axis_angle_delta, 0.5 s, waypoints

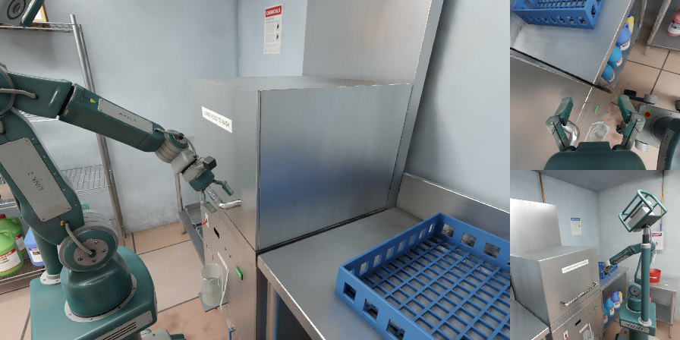R 330 -114 193, 40 -56 -72, -91 -28 -30, 63. Base. Camera 4 -653 541, 58 72 -38, 78 -63 1

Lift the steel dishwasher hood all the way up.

position: 4.0 20.0 -3.1; rotation: 0.79 -0.61 -0.08 31.7
